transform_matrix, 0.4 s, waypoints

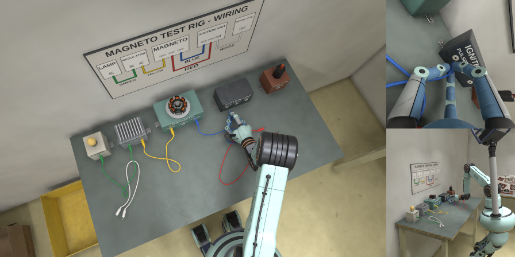R 521 -223 862, 95 0 -31, 16 -87 48, 7, tips 0 -10 145, 11 6 147, -10 6 146. Base. Camera 180 115 2003, 29 -13 -95, -38 -93 1
matrix: 0.273 0.157 0.949 0.521 0.501 -0.865 -0.001 -0.223 0.821 0.476 -0.315 0.862; gripper: 0.007; thumb: 0.000 -0.010 0.145; index: 0.011 0.006 0.147; middle: -0.010 0.006 0.146
base: 0.000 0.000 0.000

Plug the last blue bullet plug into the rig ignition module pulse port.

matrix: 0.308 0.234 0.922 0.527 0.511 -0.858 0.047 -0.224 0.802 0.457 -0.384 0.862; gripper: 0.003; thumb: 0.000 0.004 0.137; index: -0.011 -0.006 0.132; middle: 0.011 -0.006 0.132
